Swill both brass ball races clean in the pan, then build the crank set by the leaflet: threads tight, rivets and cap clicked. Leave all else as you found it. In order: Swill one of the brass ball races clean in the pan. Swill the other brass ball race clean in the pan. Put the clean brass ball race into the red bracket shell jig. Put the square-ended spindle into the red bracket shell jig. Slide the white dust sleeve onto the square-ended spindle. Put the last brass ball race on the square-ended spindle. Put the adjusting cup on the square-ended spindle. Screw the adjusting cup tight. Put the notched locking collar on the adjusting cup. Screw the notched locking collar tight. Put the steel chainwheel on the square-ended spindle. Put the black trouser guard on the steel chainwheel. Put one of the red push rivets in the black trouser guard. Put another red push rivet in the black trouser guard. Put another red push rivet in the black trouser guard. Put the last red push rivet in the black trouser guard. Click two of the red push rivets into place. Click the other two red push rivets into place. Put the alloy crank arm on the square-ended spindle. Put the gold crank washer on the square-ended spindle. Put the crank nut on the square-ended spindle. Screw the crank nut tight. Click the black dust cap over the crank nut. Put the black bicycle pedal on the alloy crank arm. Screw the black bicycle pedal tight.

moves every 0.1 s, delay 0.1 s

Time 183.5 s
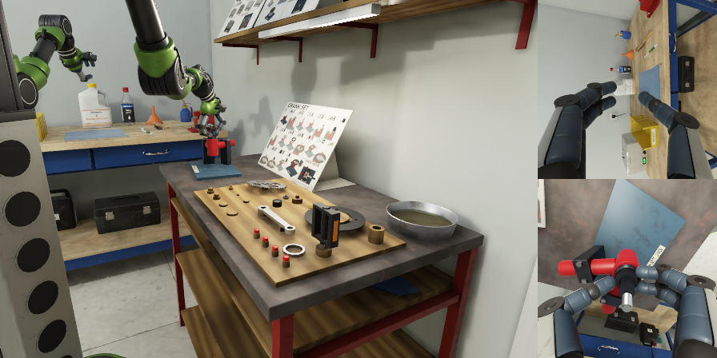C518 R443558573500600500438500421024t500476630i512518631m488518631e427500473 L318495600498530595500595470030t500524645i512477646m488477646e320511482

R500502498500503500500t500511495i500495497m500495497
R500501498500522501500t500513494i500493497m500494497
R499501497500543501500t500511494m500493497
R499501497500561500500t500512494i500494497m500492497
R499501498500569499500
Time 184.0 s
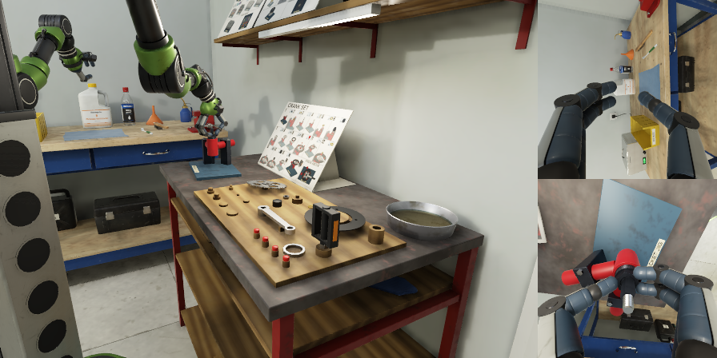C518 R443558573499600500415499448019t500480628i512516629m488518629e426497477 L318495600498530595500595470030t500524645i512477646m488477646e320511482

R499501498500571499500
R500500498500568499500i500494498
R500500498499549498500
R501500498499528498500
hold
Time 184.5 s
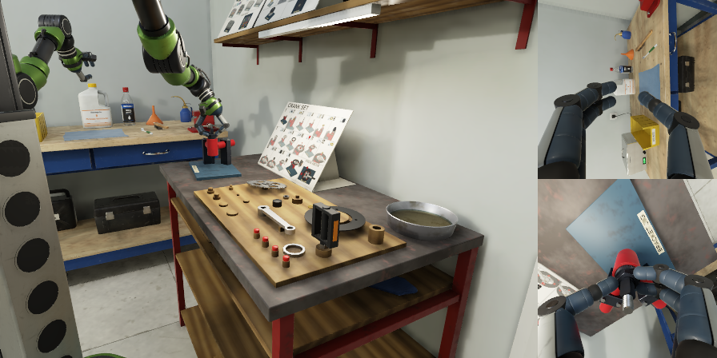C518 R442558573500600500403499525019t500480628i512516629m488518629e425484492 L318495600498530595500595470030t500524645i512477646m488477646e320511482

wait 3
R500500498t500505497i500496498m500495498
Rt500499500i500499500m500499500
R500499498t500498500i500501500m500501500
R501498498500501500500t500498500i500503500m500503500
Rt500497500i500505500m500505500
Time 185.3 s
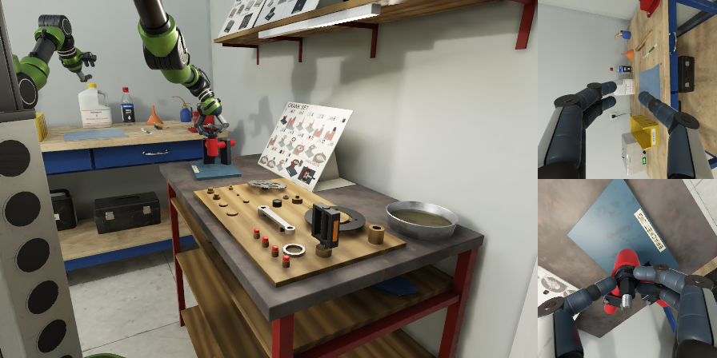C518 R442558573500600500404500528023t500478628i512517629m488519630e425484493 L318495601498530595500595470030t500524645i512477646m488477646e320511482

R501497498500497500500
R500498498500478500500i500505500
R500498499500457500500t500499501i500504501m500502501
R500499498500440500500
R501498498500432500500t500499501i500502501
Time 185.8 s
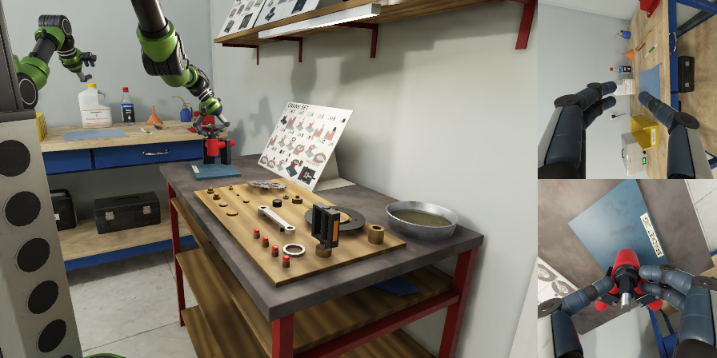C518 R442558573499600499400499492031t500475629i512523630m488524630e425491486 L318495601498530595500595470030t500524645i512477646m488477646e320511482

R501499498501430499500
R502499499501433499500t500504500i500496500m500496500
R502499499502452499500t500505500m500495500
R501500499502473500500t500500501i500495500m500495500
R500501499t500499500i500496501m500495500
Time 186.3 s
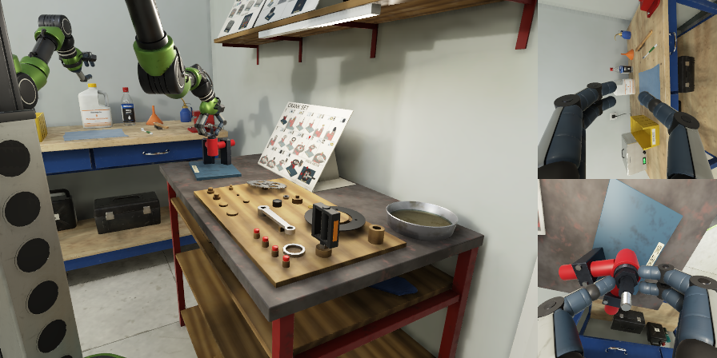C518 R443558573500600500436500423026t500477630i512520630m488520631e427500473 L318495600498530595500595470030t500524645i512477646m488477646e320511482

Rt500502499i500500501m500499500
R499501499t500507497i500498499m500498499
R500501499500504500500t500511495i500495497m500496497
R500501498500522500500m500495497
R499501497499544500500t500510495i500496498m500494497
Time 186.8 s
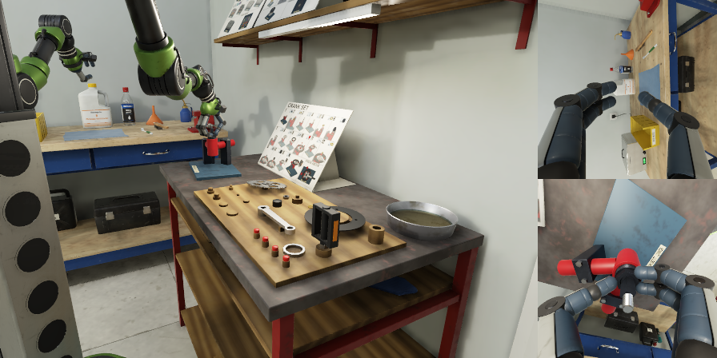C518 R443558573500600500434500425020t500480628i512516629m488518630e427500473 L318495601498530595500595470030t500524645i512477646m488477646e320511482

R499501497500561500500t500510495i500496498m500493497
R499500498500568500500t500511495i500496498
R499500498500571499500t500512495i500494498m500491497
R500500498500568499500i500495498
R500499499499550498500m500490496
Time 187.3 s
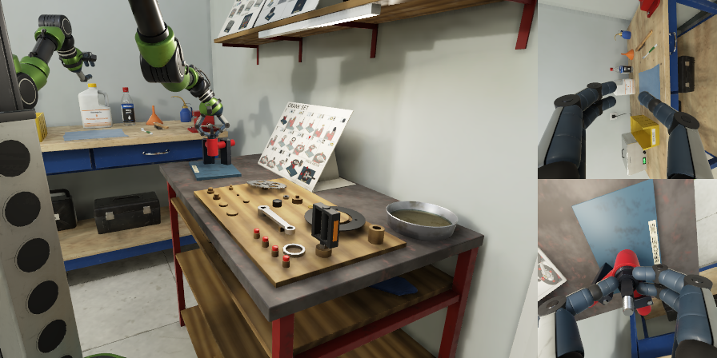C518 R442559573498600501400498504018t500481628i512514628m488518630e425489487 L318495600498530595500595470030t500524645i512477646m488477646e320511482

Rt500510495i500497499
R501499500499512499500
Ri500498499m500491497
hold
Rt500509496i500499499m500489496
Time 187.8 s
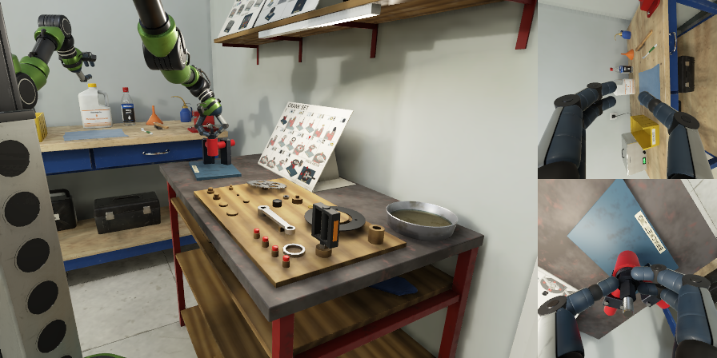C518 R442559572499600500404499527018t500481628i512513629m488519630e425484493 L318495600498530595500595470030t500524645i512477646m488477646e320511482

R500500499500500500500
hold
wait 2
Rt500505498i500499500m500493498
Rt500501500i500499500m500499500
Rt500499500i500501500m500501500
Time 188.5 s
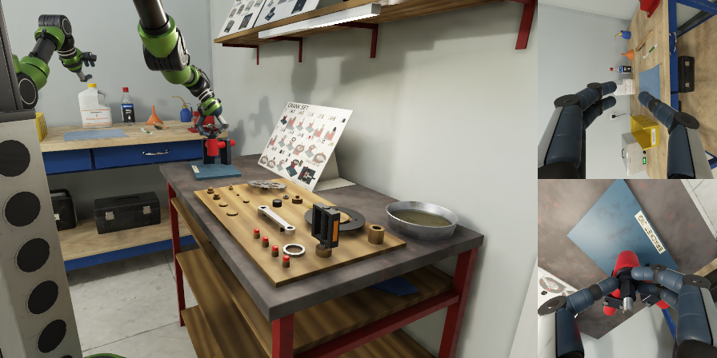C518 R442559572499600500403499526019t500480629i512513629m488519630e425484492 L318495600498530595500595470030t500524645i512477646m488477646e320511482

Rt500498500i500503500m500502500
Rt500497499i500505500m500504500
R501499499t500495500i500509501m500505501
Rt500495500i500509501m500506501
Rt500497501i500507501m500503501
Rt500499501i500504501
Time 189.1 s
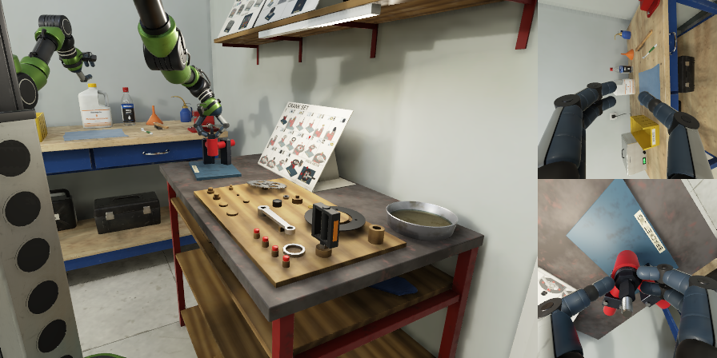C518 R442559573499600500404499527032t500474628i512522629m488525630e425484493 L318495601498530595500595470030t500524645i512477646m488477646e320511482

hold
hold
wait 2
R501488499
R501476499
R501464499501499499500
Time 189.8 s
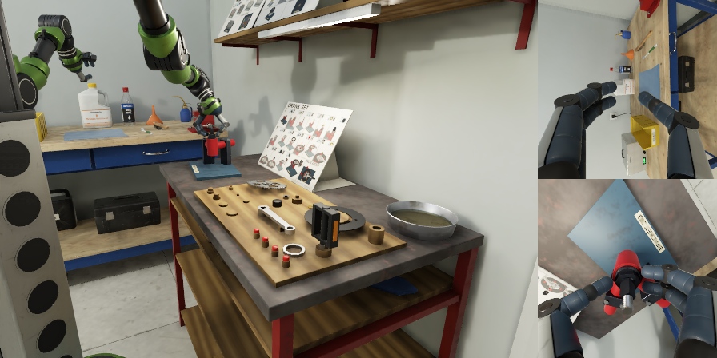C518 R442556573499600500404500527034t500474629i512525630m488525630e425485492 L318495601498530595500595470030t500524645i512477646m488477646e320511482

R501461495500498499500
R503468482
R505479465500498500500
R508491448
R511499435t500495500i500505500m500504500
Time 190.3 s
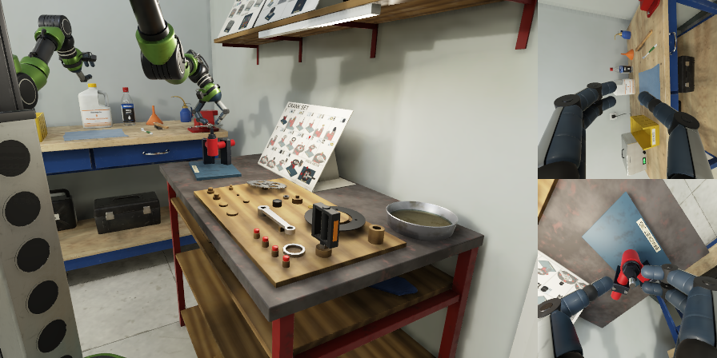C518 R443545565500600501403500525034t500474629i512525630m488525630e426494482 L318495601498530595500595470030t500524645i512477646m488477646e320511482

R513504428t500494500i500507500m500506500
R514507425499500500500
R515509426
R516511427t500499500
R518511428499502500500
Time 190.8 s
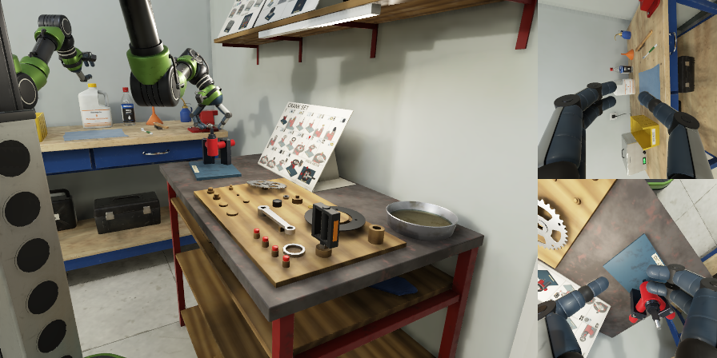C518 R448547536500600501403500524046t500468629i512532630m488531630e427508455 L318495600498530595500595470030t500524645i512477646m488477646e320511482

R518512428499504500500
R520512428499507500500
R520513429499510500500
R522513430500513500500
R523514430500516500500
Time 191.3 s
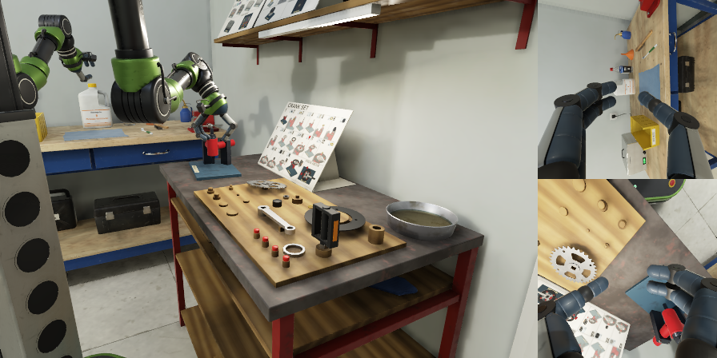C518 R456552507500600500406500534047t500468629i512532630m488531630e426514429 L318495600498530595500595470030t500524645i512477646m488477646e320511482

R524514431500519500500
R524514433499521500500
R525514434499523500500
R525515435499524499500
R527515436499525499500
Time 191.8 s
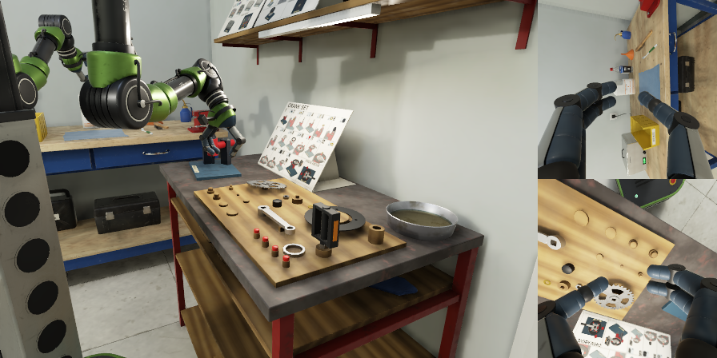C518 R466558480499600501420499560047t500468629i512532630m488531630e420513410 L318495600498530595500595470030t500524645i512477646m488477646e320511482

R527516437499525499500
R529516437499525500500
R530516438500525499500
R531516438499524499500
R532517438499523499500
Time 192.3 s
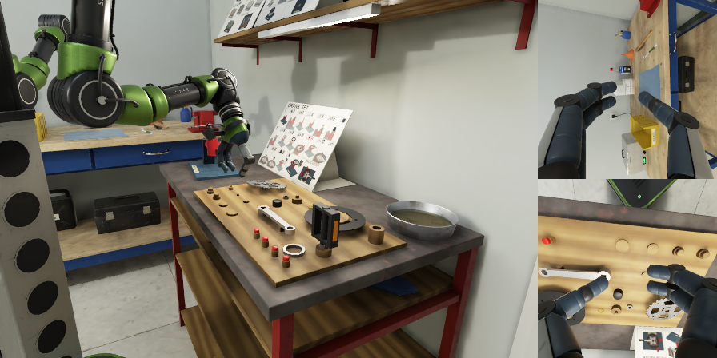C518 R477565454499600501445499584047t500468629i512532630m488531630e408510406 L318495600498530595500595470030t500524645i512477646m488477646e320511482

R534518438499516499500
R535519438
R537519438499500499500
R538520439499495499500
R539521439499492499500
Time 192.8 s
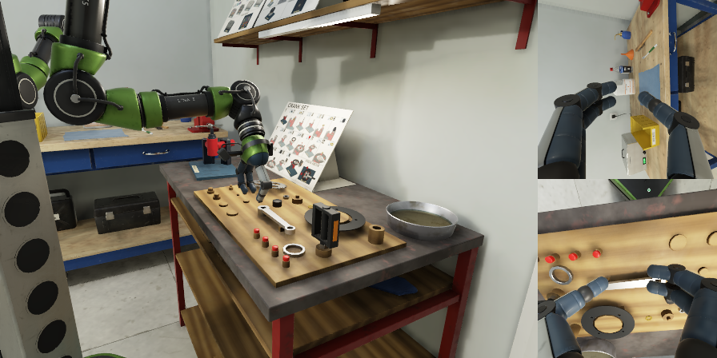C518 R490572430499600501456499590047t500468629i512532630m488531630e402511416 L318495600498530595500595470030t500524645i512477646m488477646e320511482

R540522440499491499500
R540524442499491499500
R539525446499492499500
R532524457499493499500
R523521469
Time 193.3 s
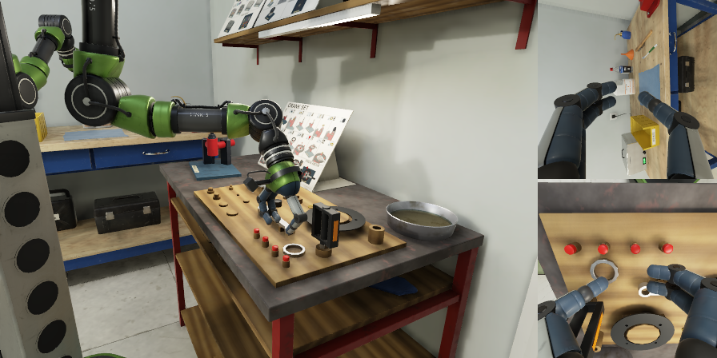C518 R505582407499600501446498584047t500468629i512532630m488531630e411513424 L318495600498530595500595470030t500524645i512477646m488477646e320511482

R514514482
R507507491
hold
hold
hold
hold
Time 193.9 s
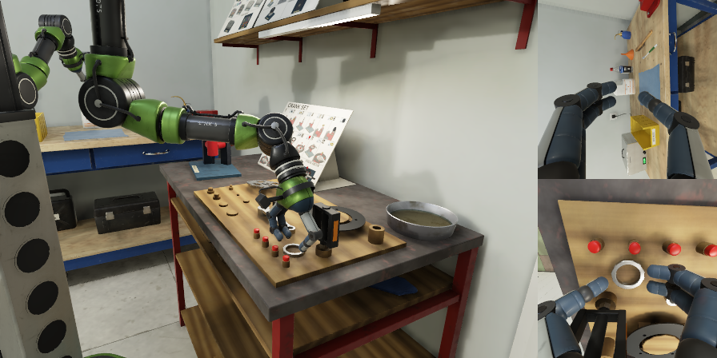C518 R509586403500600500445500583047t500468629i512532630m488531630e415513425 L318495600498530595500595470030t500524645i512477646m488477646e320511482

R501502501
R502505502499500499500
R502508502
R501510501
hold
hold
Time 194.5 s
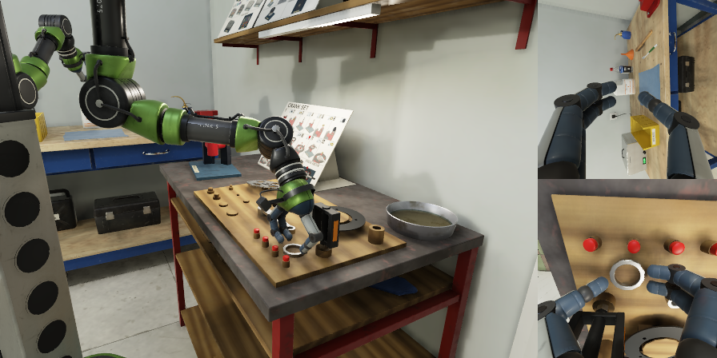C518 R509588404500600499445501583047t500468629i512532630m488531630e416513425 L318495600498530595500595470030t500524645i512477646m488477646e320511482

hold
Rt500504500i500496500m500496500
Rt500505500i500495500m500495500
Rt500505500m500495500
Rt500505500i500495500m500495500
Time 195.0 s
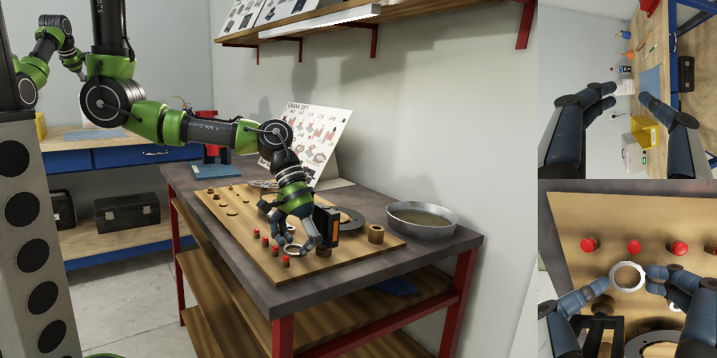C518 R509589404501600499445501583039t500471629i512528630m488528630e416513425 L318495600498530595500595470030t500524645i512477646m488477646e320511482

Rt500505500i500495500m500495500
Rt500505500m500500501
Rt500505500i500501500
Rt500501499i500499499m500498499
Rt500504498i500495499m500495498
Rt500507496i500492497m500492496
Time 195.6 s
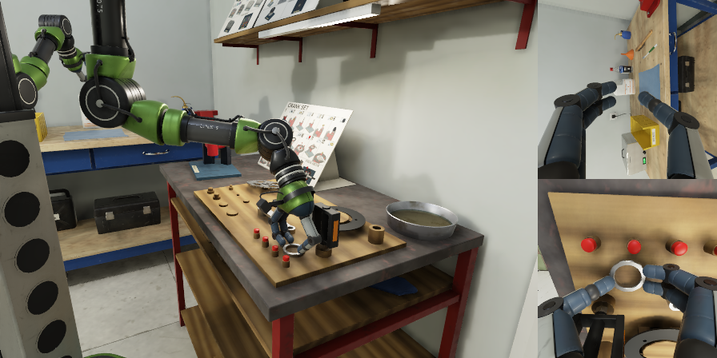C518 R509589404501600499445501583034t500475629i512526631m488526631e416513425 L318495600498530595500595470030t500524645i512477646m488477646e320511482

Rt500508496i500492497m500491497
hold
Rm500492497
Rt500509496
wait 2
R499496499
R498490501
R492480509500501500500
R485472520500503500500
R474468533500505500500
